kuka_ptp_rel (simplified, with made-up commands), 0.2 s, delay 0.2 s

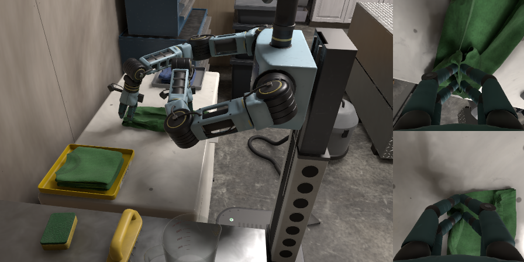R joints 76 15 -81 65 -116 79 -39, 615 -65 44, 26 1 -96, 0 -100 -1, 0, tips 19 -2 132, 19 7 133, -19 14 130, -19 -2 130. L joints 65 5 -75 96 -114 96 20, 378 -91 64, -1 -14 -99, 43 -89 12, 0, tips 18 9 132, 19 -6 132, -19 -6 132, -19 10 132. Torso joints 696. Base. Camera 193 983 764, 10 -80 -59, -99 -13 1

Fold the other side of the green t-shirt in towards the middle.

R: PTP_REL {A1 -0.34, A2 0.01, A3 -0.16, A4 -0.39, A5 -0.14, A6 -0.53, A7 -0.24}
R: SET_thumb({thumb_x 0.0, thumb_y 4.3, thumb_z -5.1})
R: SET_index({index_x 0.0, index_y -6.1, index_z -9.0})
R: SET_middle({middle_x 0.0, middle_y -7.1, middle_z -8.0})
R: SET_ring({ring_x 0.0, ring_y 5.1, ring_z -8.0})
L: PTP_REL {A1 -0.79, A2 -0.49, A3 -0.56, A4 -1.11, A5 -0.80, A6 -1.15, A7 1.14}
L: GRIP(0.2)
